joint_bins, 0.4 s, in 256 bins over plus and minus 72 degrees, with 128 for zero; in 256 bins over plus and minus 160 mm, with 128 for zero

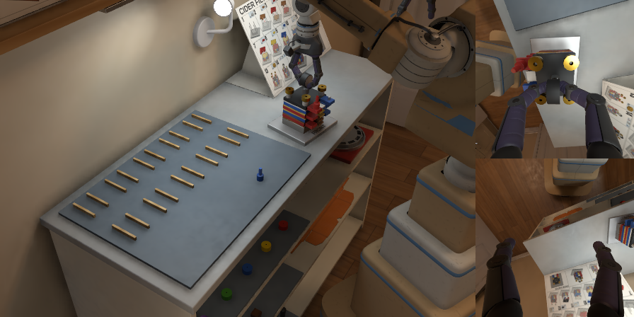R joints 132 10 -115 96 -69 38 84, 387 -134 267, 0 0 -100, 0 100 0, 126, tips 0 -74 146, 0 74 147. L joints 114 21 -121 90 -66 23 -7, 429 213 146, -3 -3 -100, 97 25 -4, 10, tips 0 13 145, 0 -14 146. Torso joints 504. Base. Camera -539 1041 871, 67 -42 -62, -53 -85 0

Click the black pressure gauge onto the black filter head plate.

128 128 128 128 128 128 128 255 128 128 128 128 128 128 125 128 127 128 130 126 128 0 128 128 128 128 128 128 128 128 128 128
